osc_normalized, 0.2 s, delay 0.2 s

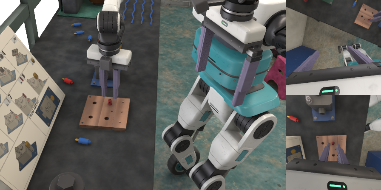R 506 -25 64, 0 0 -100, -77 64 0, 28. L 370 310 305, 0 0 -100, 0 -100 0, 128. Base. Camera 802 740 727, -37 -68 -63, -90 44 6

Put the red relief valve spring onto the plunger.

[0.004, -0.006, -0.046, 0.000, 0.000, 0.000, 0.56, 0.000, 0.000, 0.000, 0.000, 0.000, 0.000, -1.00, 0.000, 0.000, 0.000]
